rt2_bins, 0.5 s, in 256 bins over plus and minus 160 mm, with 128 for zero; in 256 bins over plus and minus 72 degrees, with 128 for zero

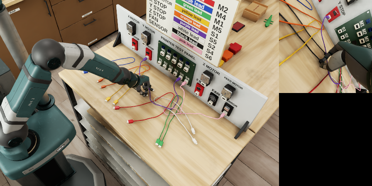R 163 585 15, 26 5 -96, -16 99 1, 1, tips 14 34 124, 17 56 125, 6 44 69. Base. Camera 715 27 1009, -45 42 -78, 69 72 -1

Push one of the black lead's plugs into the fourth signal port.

0 127 123 147 127 129 127 255 128 128 128 127 129 129 128 128 125 128 128 128
